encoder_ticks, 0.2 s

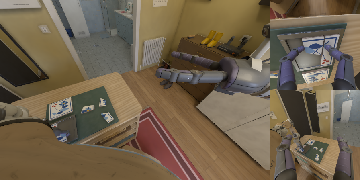R joints 66 32 -34 137 -49 -4 -155, 278 49 534, 11 99 -8, 97 -12 -20, 126, tips 0 -74 146, 0 74 147. L joints 44 102 -117 133 -24 -45 57, 30 521 42, -1 21 -98, -76 64 14, 61, tips 0 39 146, 0 -39 147. Torso joints 599. Base. Camera 70 60 648, 61 23 -75, 38 -92 2
2795,2417,1661,3602,1488,2007,284,126,0,-74,146,0,74,147,2548,3207,721,3565,1777,1531,2699,61,0,39,146,0,-39,147,599,0,0,2048

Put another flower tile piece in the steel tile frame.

2794,2417,1662,3602,1489,2007,283,126,0,-74,146,0,74,147,2543,3217,711,3559,1802,1539,2674,60,0,39,146,0,-38,146,599,0,0,2048
